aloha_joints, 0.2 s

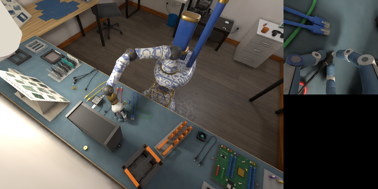R joints 62 89 78 70 -46 62 -13, 632 -130 20, 25 59 -77, 95 1 32, 24, tips 0 -19 146, 18 10 146, -17 10 147. Torso joints 514. Base. Camera 919 91 953, -49 -18 -85, -45 89 7
[1.083, 1.551, 1.360, 1.220, -0.810, 1.089, -0.221, 0.17, 0.000, -0.019, 0.146, 0.018, 0.010, 0.146, -0.017, 0.010, 0.147, 0.514, 0.000, 0.000, 0.000]

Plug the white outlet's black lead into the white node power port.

[1.080, 1.557, 1.358, 1.216, -0.813, 1.083, -0.226, 0.11, 0.000, -0.015, 0.147, 0.015, 0.008, 0.147, -0.013, 0.007, 0.147, 0.514, 0.000, 0.000, 0.000]
